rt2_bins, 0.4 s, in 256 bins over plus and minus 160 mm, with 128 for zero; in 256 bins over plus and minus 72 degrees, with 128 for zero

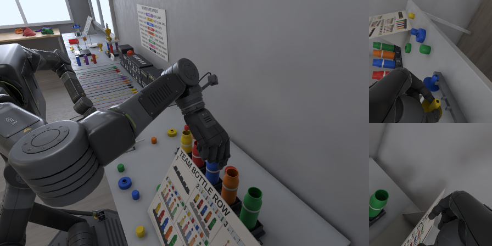R 452 -480 352, -3 -2 -100, 23 -97 1, 29, tips 15 16 125, 15 77 126, 7 43 74, -10 40 66, -22 39 60. L 281 152 50, 50 0 -87, 0 100 0, 2, tips 15 -35 124, 16 -60 125, 7 -44 66, -9 -41 58, -21 -41 53. Base. Camera 203 -801 732, 39 73 -56, 88 -48 -1

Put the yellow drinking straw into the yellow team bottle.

0 128 128 128 128 128 128 178 128 128 128 128 128 128 128 128 128 128 128 128 128 128 128 155 107 177 118 136 141 255 128 128 128 128 128 128 128 128 128 128 128 128 128 128 128 128 128 128
